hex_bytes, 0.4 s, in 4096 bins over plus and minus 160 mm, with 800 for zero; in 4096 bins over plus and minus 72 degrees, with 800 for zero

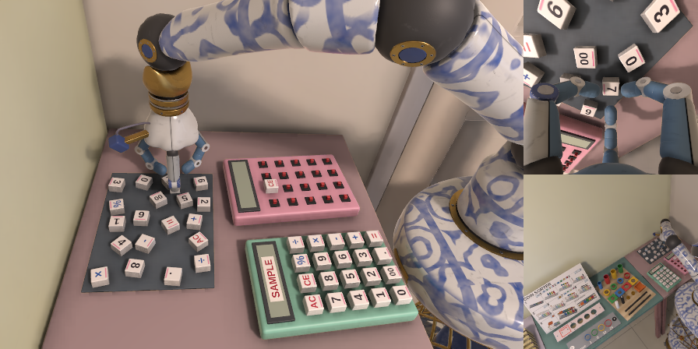R -104 488 517, 1 100 0, -19 0 98, 32, tips 0 -24 132, 21 12 133, -21 12 133. Base. Camera 505, 7 67 74, 99 -11 0

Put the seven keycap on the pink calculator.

80180081B800800800D2880083F8007D17E68028277E5801800800800
